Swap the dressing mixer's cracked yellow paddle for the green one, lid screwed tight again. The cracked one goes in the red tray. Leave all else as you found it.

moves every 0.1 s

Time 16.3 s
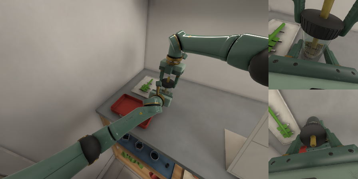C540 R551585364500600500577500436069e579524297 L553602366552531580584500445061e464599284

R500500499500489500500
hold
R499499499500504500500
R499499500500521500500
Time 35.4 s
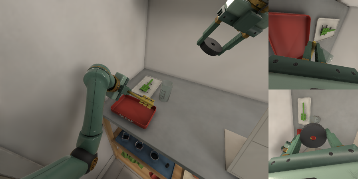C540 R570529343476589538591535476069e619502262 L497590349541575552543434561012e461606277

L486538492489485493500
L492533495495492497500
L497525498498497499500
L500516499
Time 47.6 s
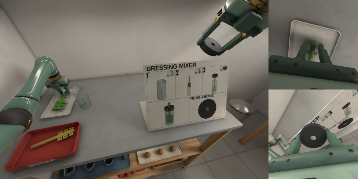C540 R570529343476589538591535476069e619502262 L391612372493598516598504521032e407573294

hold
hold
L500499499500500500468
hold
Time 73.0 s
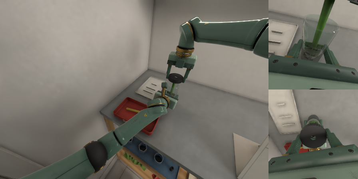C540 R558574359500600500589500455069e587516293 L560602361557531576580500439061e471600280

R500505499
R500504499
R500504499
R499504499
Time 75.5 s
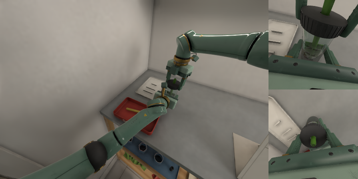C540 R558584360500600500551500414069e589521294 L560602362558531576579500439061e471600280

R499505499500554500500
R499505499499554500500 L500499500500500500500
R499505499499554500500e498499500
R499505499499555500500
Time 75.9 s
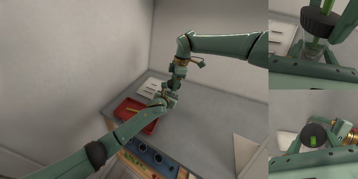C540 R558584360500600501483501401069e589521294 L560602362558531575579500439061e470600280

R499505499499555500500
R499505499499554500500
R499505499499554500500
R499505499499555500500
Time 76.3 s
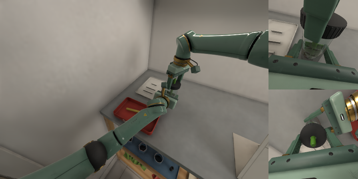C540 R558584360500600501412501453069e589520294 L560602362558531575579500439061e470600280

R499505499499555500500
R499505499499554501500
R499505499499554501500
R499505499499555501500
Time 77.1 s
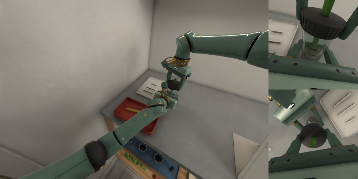C540 R558584359501600501457500590069e589521294 L560602362558531575579501439061e470600280

R500505499499554501500
R500505499499554501500
R500505499500555501500
R500505499500555500500
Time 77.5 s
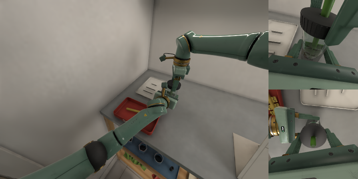C540 R558584359500600501525499597069e589521294 L560602362558531576579501439061e471600280

R500505499499555500500
R500505499499555500500e497499501
R500505499500551500512e499499500
R500505499500532500500
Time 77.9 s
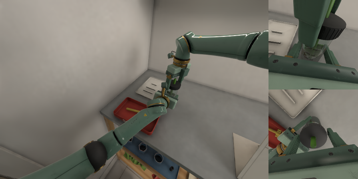C540 R558586359500600500589500545081e588521294 L560602362558531576579500439061e471600280

hold
R500500499500502500500
R499498499500497500500
R499499499500479500500
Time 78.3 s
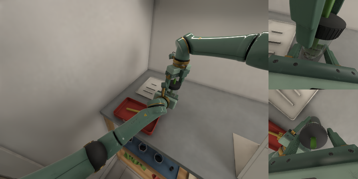C540 R558586359500600500589500546081e588521294 L560602362558531576579500439061e471600280

R500499500500460501500
R500499500500451501500
R500499499500449500500 L500499499
R500500499501449500500
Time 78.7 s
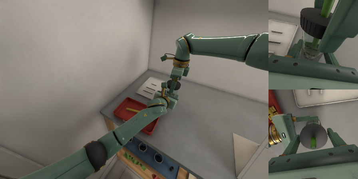C540 R558586359500600500536500593081e588522294 L560602362558531576579500439061e471600280

R500500499501449500500
R500499499500450500500
R500499500500450500500
R499499500500449500500
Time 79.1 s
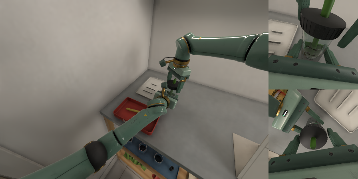C540 R558586359500600500462500593081e589522294 L560602362558531576579500439061e471600280

R500500499500449500500
R500500499500450500500
R500499499501450501500
R499499499501449501500
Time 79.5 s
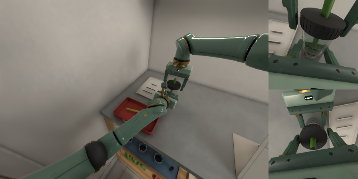C540 R558586359500600500409500541081e589522294 L560602362558531576579500439061e471600280

R500499499500449500500
R500499500500449500500
R500499500500450500500
R500500499500450500500
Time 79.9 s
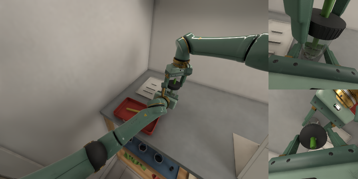C540 R558586359500600500406500467081e589522294 L560602362558531576579500439061e471600280

R499500499500449501500
R499499499500449501500
R500499500501450500500
R500499500501450500500
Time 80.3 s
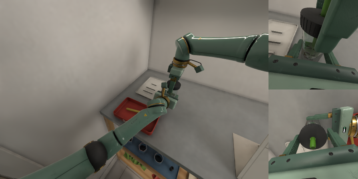C540 R558586359500600500446500416081e589522294 L560602362558531576579500439061e471600280

R500499499500453500500
R500499499500470500500
hold
hold
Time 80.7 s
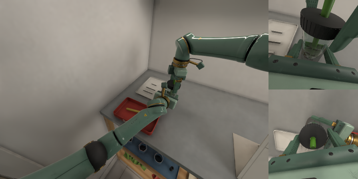C540 R558586359500600500489500401081e589522294 L560602362558531576579500439061e471600280

R500499499500501500460
R500500499500500500460
R500500499500500500460
R500500499500500500490
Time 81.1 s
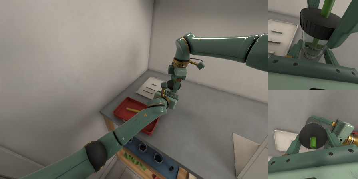C540 R558586359500600500489500401070e589522294 L560602362558531576579500439061e471600280

R500500499500504500490
R500500499500521500490
R500500499499540500500
R500500499499549500500
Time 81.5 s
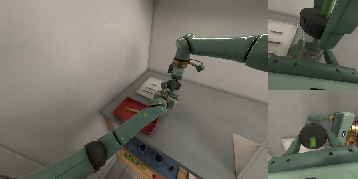C540 R558586359500600500459500409070e589522294 L560602362558531575579500439061e470600280

R499500499500551500500
R499500499500551500500e498498501
R500500499499551500500
R500500499499551500500
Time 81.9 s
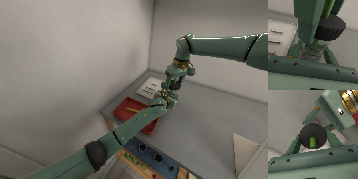C540 R558586360500600501404500471070e589522294 L560602361558532575579500439061e471600280

R500500499499550500500
R500500498499550500500
R499500498499551500500
R499500499499551500500
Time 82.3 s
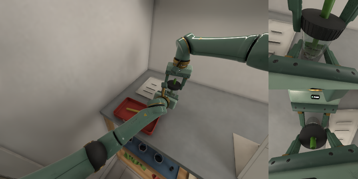C540 R558586360500600501410500544070e589522294 L560602361558531575579500439061e470600280

R499500499499551500500
R499500499499551500500
R499500498499551500500
R500500498499551500500
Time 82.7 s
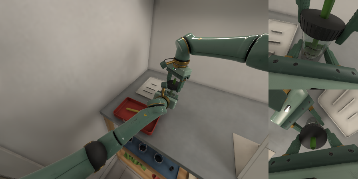C540 R558586360500600501466499594070e589522294 L560602361558531575579500439061e470600280

R500500499499551500500
R499500499499551500500
R499500499499550500500e497498500
R499500498499550500500
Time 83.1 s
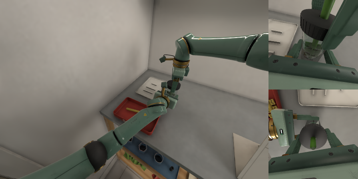C540 R558586360501600501539499592070e589522294 L560602362558532575579500439061e470600280

R499500499499551501500
R499500499499551501500
R500500499499547501500
R499499498499530501500
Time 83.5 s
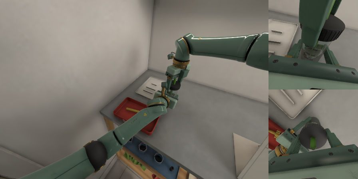C540 R558586359501600501590499545070e589521294 L560602361558532575579500439061e471600280

hold
R499499499
R499499499499500501500
R499499499499500501512
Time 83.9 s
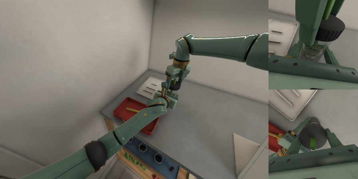C540 R558586359501600501591499541070e589521294 L560602361558532575579500439061e471600280

hold
hold
hold
R500499499500497500500
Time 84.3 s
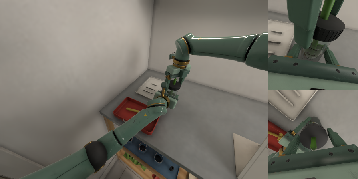C540 R557586359500600500591500541082e588522294 L560602361558531576579500439061e471600280

R500499499500479500500
R500499499500460500500
R500500499500451500500
R500500500500449500500
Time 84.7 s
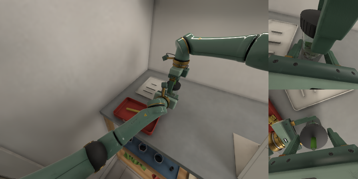C540 R557586359500600500553500585082e588522294 L560602361558531576579500439061e471600280

R500499500500449501500
R500499499500450501500
R500499499501450500500
R500499499501449500500
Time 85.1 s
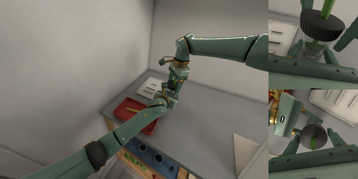C540 R558586359500600500480500598082e589522294 L560602361558531576579500439061e471600280

R500499499500449500500
R500499499500449500500
R499500500500450500500
R500499500500450501500
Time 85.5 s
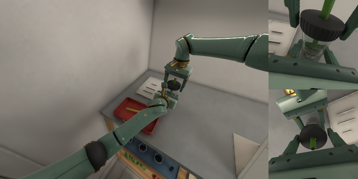C540 R557586359500600500418500557082e589522294 L560602361558531576579500439061e471600280

R500499499500449501500
R500499499501449500500
R499499499501450500500
R499499500500450500500
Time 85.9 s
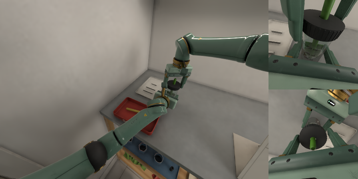C540 R558586359500600500401500485082e589522294 L560602361558531576579500439061e471600280

R500499500500449501500
R500500499500449501500
R500500499500449500500
R500499499501450500500
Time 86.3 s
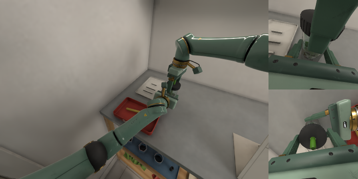C540 R557586359500600500432500427082e589522294 L560602361558531576579500439061e470600280

R500499499501450500500
R500499499500453500500
R500499500500470500500
hold
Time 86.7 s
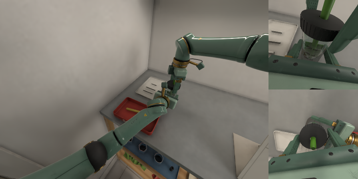C540 R558586359500600500489500401082e589522294 L560602361558531576579500439061e471600280

hold
R500500499500500500460
R499500499500500500460
R499499499500501500460
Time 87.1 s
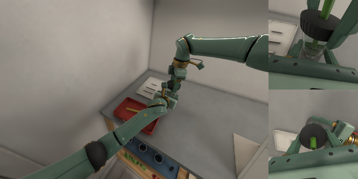C540 R558586359500600500489500401069e589522294 L560602361558531576579500439061e471600280

R499499499500501500490
R500499499500504500490
R500500499500522500490
R500500499499543500500e498498499
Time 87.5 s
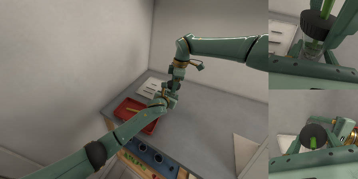C540 R558586359500600500467500406069e589522294 L560602361558531575579500439061e470600280

R500500499499553500500
R499500499500554500500
R500500499500554500500
R500500499499554500500
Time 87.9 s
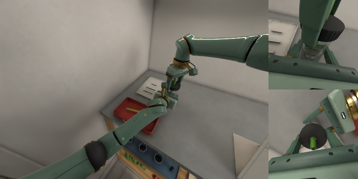C540 R558587360500600501413500450069e589522294 L560602362558531575579500439061e470600280

R500500499499555500500
R499500499499555500500
R499500498499554500500
R499500498499554500500
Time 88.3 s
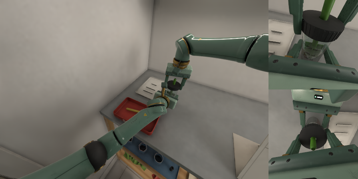C540 R558587360500600501408500538069e589522294 L560602361558531575579500439061e470600280

R499500499499555500500
R499500499499555500500
R499500499499554500500
R499500498499552501500
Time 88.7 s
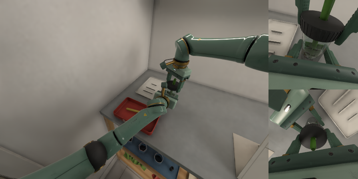C540 R558587360501600501464500593069e589522294 L560602362558532575579500439061e470600280

R500500498499540501500
R499500499499527501500
R499500499499522501500e497498501
R499500499499522501500
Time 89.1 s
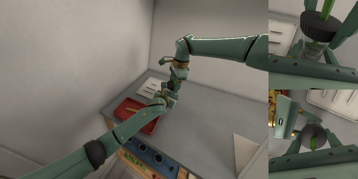C540 R558587359501600501499499600069e589522294 L560602361559532574578500438061e470600280

R499500499499522501500
R499500499499522501500
R499500499499518501500
R499500499499514501500
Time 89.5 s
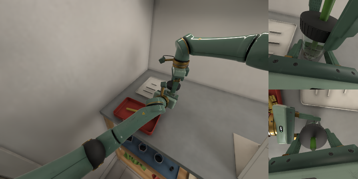C540 R557587359500600500525500597069e589521294 L560602361560531573577500436061e469600281

R500499500500496500500 L500499499500500500500
hold
L501500498
hold
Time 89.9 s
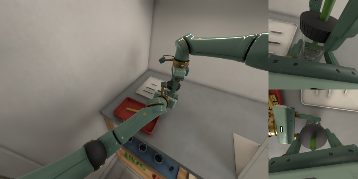C540 R557587359500600500522500597069e588522294 L560602362559532575579500438061e470600280

hold
R501500500501497500523
hold
hold
hold
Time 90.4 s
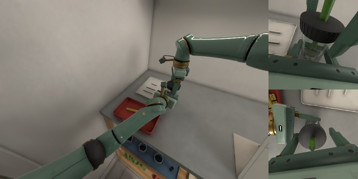C540 R558587359500600501521499598092e589522294 L560602361560531573577500436061e469600281

R499499499 L499500499500500500531
hold
hold
R500499499 L500499500
